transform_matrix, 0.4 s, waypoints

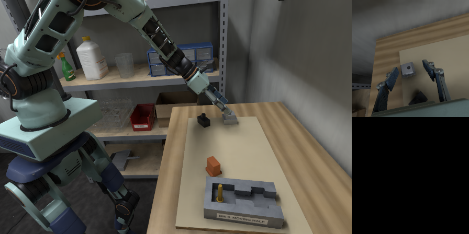R 548 376 103, 64 22 -74, 32 -95 1, 80. Camera 668 -305 459, -39 77 -50, 91 40 -10
matrix: 0.695 0.325 0.642 0.548 0.242 -0.946 0.216 0.376 0.677 0.005 -0.736 0.103; gripper: 0.080

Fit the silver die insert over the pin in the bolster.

matrix: 0.686 0.352 0.637 0.549 0.256 -0.936 0.242 0.393 0.681 -0.003 -0.732 0.093
